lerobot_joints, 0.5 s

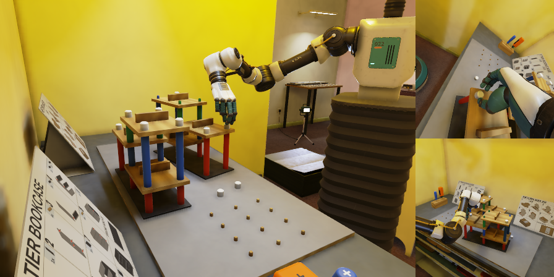R joints 20 57 94 85 -87 -47, 451 -434 212, 0 -1 -100, 58 81 -1, 25, tips 14 29 124, 24 68 125, 6 68 125, -10 40 65, -22 39 58. Torso joints 447. Base. Camera 1311 93 450, -78 -55 -30, -58 81 1
{"j1.pos": 19.8, "j2.pos": 56.9, "j3.pos": 93.7, "j4.pos": 85.4, "j5.pos": -87.0, "j6.pos": -46.5, "grip.pos": 26, "thumb_x.pos": 14.4, "thumb_y.pos": 28.7, "thumb_z.pos": 123.8, "index_x.pos": 24.0, "index_y.pos": 68.2, "index_z.pos": 124.9, "middle_x.pos": 6.2, "middle_y.pos": 68.3, "middle_z.pos": 125.5, "ring_x.pos": -9.8, "ring_y.pos": 40.4, "ring_z.pos": 64.5, "little_x.pos": -21.9, "little_y.pos": 39.4, "little_z.pos": 58.3, "t1.pos": 447.3, "forward.pos": 0.0, "left.pos": 0.0, "turn_left.pos": 0.0}

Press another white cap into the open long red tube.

{"j1.pos": 19.4, "j2.pos": 56.3, "j3.pos": 93.3, "j4.pos": 84.8, "j5.pos": -86.5, "j6.pos": -47.2, "grip.pos": 25, "thumb_x.pos": 14.6, "thumb_y.pos": 27.3, "thumb_z.pos": 123.8, "index_x.pos": 23.5, "index_y.pos": 66.2, "index_z.pos": 125.0, "middle_x.pos": 6.2, "middle_y.pos": 66.8, "middle_z.pos": 125.4, "ring_x.pos": -9.8, "ring_y.pos": 40.5, "ring_z.pos": 64.8, "little_x.pos": -20.9, "little_y.pos": 39.4, "little_z.pos": 59.0, "t1.pos": 447.4, "forward.pos": -0.1, "left.pos": 0.0, "turn_left.pos": 0.0}
